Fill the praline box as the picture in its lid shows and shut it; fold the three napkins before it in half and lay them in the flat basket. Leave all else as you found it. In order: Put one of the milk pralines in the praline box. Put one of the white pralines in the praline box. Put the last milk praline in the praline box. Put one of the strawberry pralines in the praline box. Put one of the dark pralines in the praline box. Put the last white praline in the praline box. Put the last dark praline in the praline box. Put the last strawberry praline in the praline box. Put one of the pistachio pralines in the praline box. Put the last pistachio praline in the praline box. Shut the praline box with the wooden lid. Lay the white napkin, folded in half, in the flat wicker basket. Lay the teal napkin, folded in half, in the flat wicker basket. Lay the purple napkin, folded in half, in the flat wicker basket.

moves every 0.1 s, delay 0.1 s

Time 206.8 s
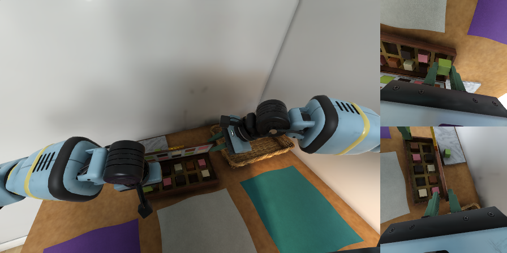C544 R515597328444578526482458589022e615549281 L464613301495597522402499481029e392568280 E494543

L543501512
L544501513e542500518
L543501513e542498516
L542501513500500499500e541499513
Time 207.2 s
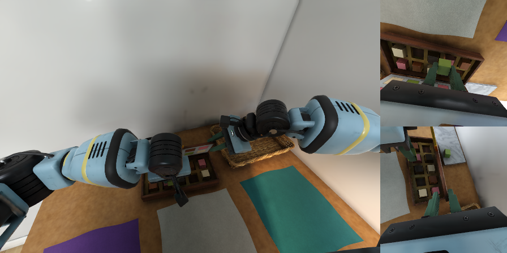C544 R515597328444578526482458589022e615549281 L481614306495597522402499481029e406569287 E494543

L537503512e536500509
L531506511
L520512509
L509516507
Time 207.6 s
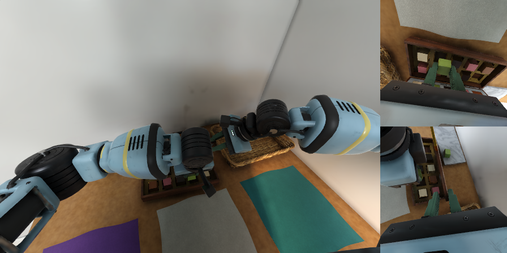C544 R515596328444578526482458589022e615548281 L497617311496598522402500481029e424570290 E494543

L503513506
L502508504
hold
hold
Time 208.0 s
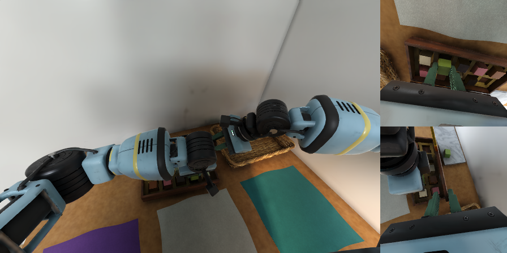C544 R515596328444578526482458589022e615548281 L498620313496597522402500481029e426571290 E494543

L500500500
hold
L500501500
L500502500
L500503500
L500504500
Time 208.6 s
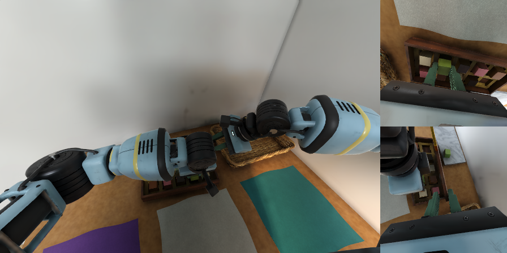C544 R515597328444578526482458589022e615549281 L498621313496597522402500481029e426572290 E494543

L500505500
L499506500
L499505500
L500505500
